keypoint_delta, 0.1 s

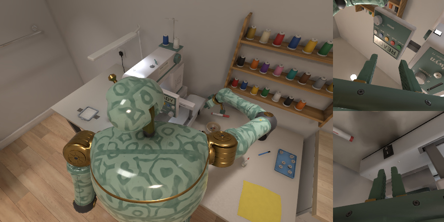R 271 852 822, -31 86 41, -80 0 -60, 12. L -171 726 582, 81 -43 40, -44 0 90, 44. Base. Camera 1014, -1 74 67, 100 1 0

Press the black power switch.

R487475452519499510496499501 L500500499 B500500500
